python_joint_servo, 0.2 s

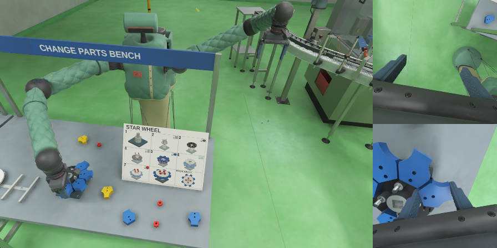R joints 96 27 -100 65 -82 85 -70, 995 -187 92, 0 0 -100, 96 29 0, 57. L joints 36 119 -11 98 119 -112 2, 418 738 514, 0 0 -100, 0 -100 0, 110. Torso joints 583. Base. Camera 1503 354 970, -75 -2 -66, -5 100 3
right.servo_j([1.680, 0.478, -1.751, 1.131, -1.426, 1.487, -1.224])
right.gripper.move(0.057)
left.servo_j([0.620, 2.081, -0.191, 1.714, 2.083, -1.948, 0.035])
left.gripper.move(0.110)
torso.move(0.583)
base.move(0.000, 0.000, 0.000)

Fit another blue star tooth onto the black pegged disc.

right.servo_j([1.674, 0.476, -1.753, 1.129, -1.429, 1.482, -1.224])
right.gripper.move(0.047)
